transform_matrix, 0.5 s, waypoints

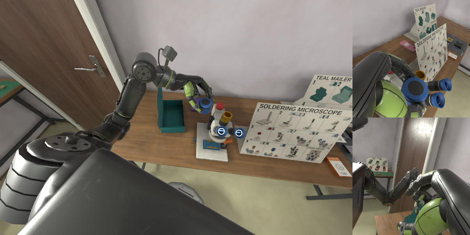R 253 -165 548, -35 61 -71, 29 79 54, 46, tips 15 16 124, 24 77 126, 7 77 125, -10 40 66, -21 39 59. L 381 67 366, -23 -73 -64, -95 30 0, 39, tips 14 -17 124, 23 -71 126, 6 -73 125, -10 -43 56, -22 -42 51. Base. Head 26 53. Camera 88 32 662, 53 27 -80, 44 -90 0
right matrix: -0.888 0.294 -0.353 0.253 0.018 0.791 0.612 -0.165 0.459 0.537 -0.708 0.548; gripper: 0.046; thumb: 0.015 0.016 0.124; index: 0.024 0.077 0.126; middle: 0.007 0.077 0.125; ring: -0.010 0.040 0.066; little: -0.021 0.039 0.059
left matrix: -0.196 -0.953 -0.231 0.381 -0.608 0.303 -0.734 0.067 0.769 -0.004 -0.639 0.366; gripper: 0.039; thumb: 0.014 -0.017 0.124; index: 0.023 -0.071 0.126; middle: 0.006 -0.073 0.125; ring: -0.010 -0.043 0.056; little: -0.022 -0.042 0.051
base: 0.000 0.000 0.000
head: 0.461 0.930

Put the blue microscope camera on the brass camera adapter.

right matrix: -0.888 0.294 -0.352 0.254 0.017 0.788 0.615 -0.166 0.459 0.541 -0.705 0.548; index: 0.024 0.078 0.125; middle: 0.006 0.078 0.125
left matrix: -0.284 -0.903 -0.323 0.435 -0.576 0.430 -0.696 -0.017 0.767 -0.012 -0.642 0.375; gripper: 0.025; thumb: 0.017 -0.034 0.122; index: 0.023 -0.060 0.123; middle: 0.006 -0.068 0.123; little: -0.022 -0.041 0.052
head: 0.443 0.928
